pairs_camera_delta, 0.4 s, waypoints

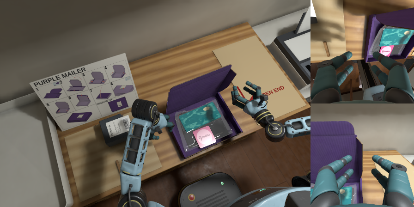R 367 -62 886, -34 -76 56, 94 -32 13, 44, tips 18 -30 131, 19 30 131, -19 30 131, -19 -30 131. L 27 112 870, 28 41 87, 86 -50 -4, 45, tips 19 31 131, 19 -30 131, -19 -30 131, -19 30 131. Base. Camera 1030, 0 -38 -93

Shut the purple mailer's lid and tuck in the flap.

R: position x=+0 y=+1 z=-1 grip=+1 thumb thumb_x=+0 thumb_y=+0 thumb_z=+0 index index_x=+0 index_y=+0 index_z=+0 middle middle_x=+0 middle_y=+0 middle_z=+0 ring ring_x=+0 ring_y=+0 ring_z=+0 | L: position x=-1 y=+6 z=+10 rotation rx=-6.5 ry=+10.8 rz=-23.2 grip=+4 thumb thumb_x=+0 thumb_y=+2 thumb_z=+0 index index_x=+0 index_y=-1 index_z=+0 middle middle_x=+0 middle_y=-2 middle_z=+0 ring ring_x=+0 ring_y=+1 ring_z=+0 | base forward=+0 left=+0 turn_left=+0.0
